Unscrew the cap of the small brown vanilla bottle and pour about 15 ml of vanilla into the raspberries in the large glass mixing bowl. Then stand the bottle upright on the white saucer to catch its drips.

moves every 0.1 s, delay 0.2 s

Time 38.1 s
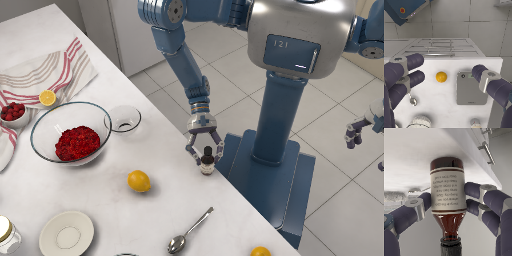C550 R512733414513550415599501515034t500475645i512525646m488526646e486624465 L596662368498600502555502417058t500538646i512463646m488463646e626591447

R502477464507491508500 L463518495501507507500
R502483454507490510500 L458520494502508508500
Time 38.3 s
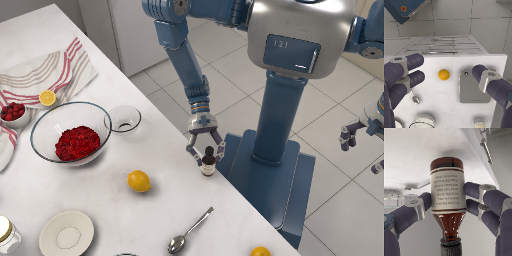C550 R513729410516553417598503520034t500475645i512525646m488526646e494616466 L591665367496600502553504415058t500538646i512463646m488463646e622592445

R504488448507489511500 L455522493502508509500
R506492446507490510500 L453524494501508510500
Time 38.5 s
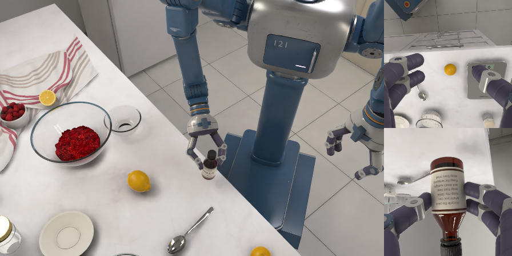C550 R513725401518559421596508528034t500475645i512525646m488526646e507609464 L582669365491600504547507412058t500538646i512463646m488463646e617596441

R507494449506491510500 L452524495501509510500
R507496455505492510500 L453523497501509510500
